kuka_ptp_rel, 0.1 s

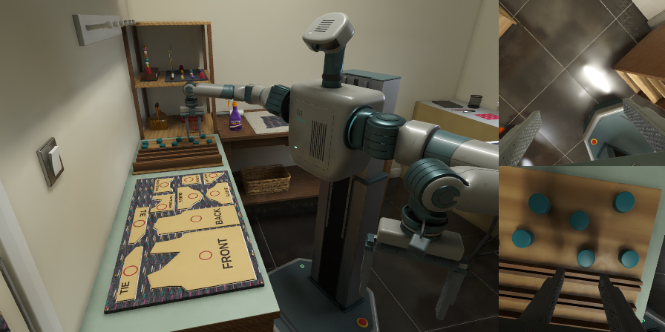R joints 113 114 -105 84 81 -96 80, 218 -835 80, 1 1 -100, -94 34 0, 54. L joints 88 99 -78 132 -83 97 -112, 333 511 174, 0 0 -100, 57 -82 0, 128. Torso joints 661. Base. Camera 811 724 679, -47 -77 -44, -85 53 -1

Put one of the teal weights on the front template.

R: PTP_REL {A1 -0.08, A2 0.05, A3 -0.37, A4 -0.41, A5 0.07, A6 0.50, A7 -0.39}
